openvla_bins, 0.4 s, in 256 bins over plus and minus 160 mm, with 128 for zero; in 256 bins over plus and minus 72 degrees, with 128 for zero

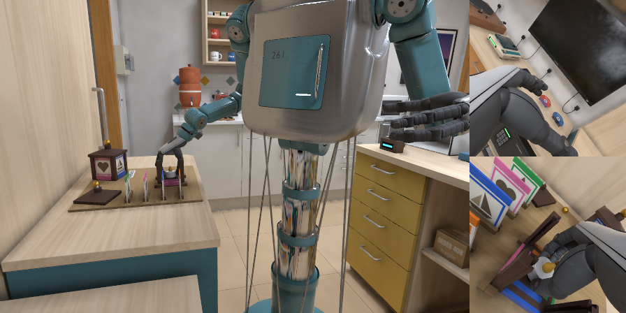R -243 58 1061, 1 98 22, -97 6 -22, 31, tips 15 23 124, 24 69 125, 6 69 126. L 254 -63 445, -91 4 40, 36 -39 85, 96, tips 15 12 123, 21 -106 124, 4 -106 125. Base. Camera 375, 1 -97 -25

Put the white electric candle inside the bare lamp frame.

128 132 130 131 128 128 46 128 124 129 128 130 129 128 129 128 128 128 128 128 128 128 255 128 128 128 128 128 128 128 128 128 128 128 128
